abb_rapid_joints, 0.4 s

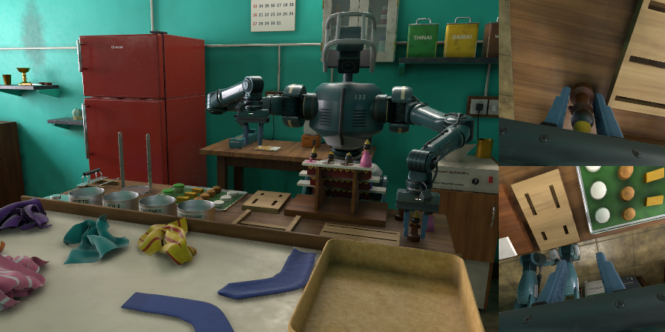R joints 92 72 -72 125 -78 105 -125, 344 -293 212, 0 0 -100, -1 -100 0, 42. L joints 83 36 -96 62 90 -78 25, 584 280 22, 1 0 -100, -3 -100 0, 34. Torso joints 329. Base. Camera 1822 228 475, -92 -33 -22, -34 94 1
T_ROB_R: MoveAbsJ [92.5,72.2,-72.5,125.4,-77.6,105.4,-124.6], vmax, fine, tool0;
T_ROB_R: g_MoveTo 42.2;
T_ROB_L: MoveAbsJ [83.1,35.8,-96.0,62.0,89.6,-78.2,24.9], vmax, fine, tool0;
T_ROB_L: g_MoveTo 34.4;
Set_torso [328.7];
Set_base [0.0,0.0,0.0];

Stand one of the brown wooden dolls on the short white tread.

T_ROB_L: MoveAbsJ [84.0,36.1,-95.6,62.8,89.7,-79.3,25.2], vmax, fine, tool0;
T_ROB_L: g_MoveTo 0.0;
Set_base [0.0,-0.1,0.0];
